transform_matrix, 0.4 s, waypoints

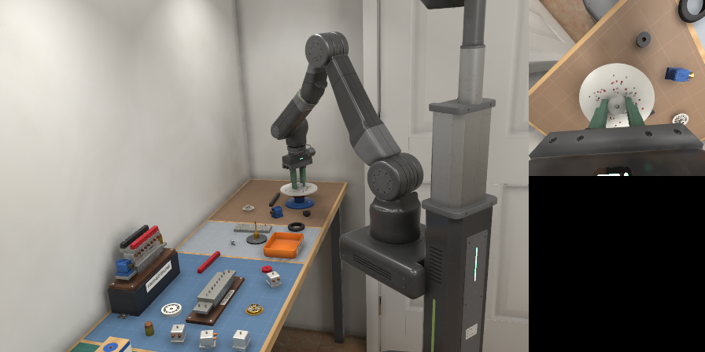R 553 -4 79, 0 0 -100, -11 99 0, 31. Camera -888 990 688, 82 -48 -31, -53 -85 -7
matrix: -0.994 -0.114 0.000 0.553 -0.114 0.994 -0.002 -0.004 0.001 -0.002 -1.000 0.079; gripper: 0.031

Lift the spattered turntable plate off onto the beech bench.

matrix: -0.993 -0.114 0.000 0.565 -0.114 0.993 -0.001 -0.018 0.000 -0.001 -1.000 0.115; gripper: 0.021
